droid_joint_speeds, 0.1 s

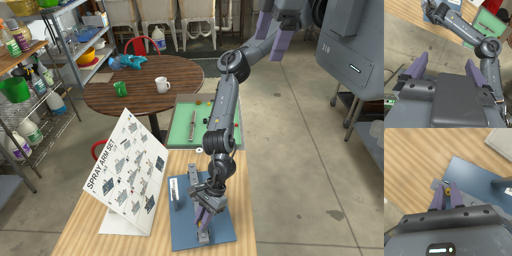R joints 60 -3 -103 61 -33 -31 -77, 519 147 932, 41 30 -86, 58 -81 -1, 17. L joints 150 25 -97 127 -62 43 -155, 306 25 1454, 15 -13 -98, 1 -99 13, 94. Torso joints 625. Base. Camera 538 587 1687, -4 -78 -63, -99 12 -8

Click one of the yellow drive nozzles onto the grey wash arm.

[-0.05, 0.00, -0.05, -0.04, 0.08, 0.02, -0.03, 1.00, 0.00, 0.00, 0.01, 0.00, 0.00, 0.00, 0.01, 0.00, -0.001, 0.000, 0.000, 0.00]
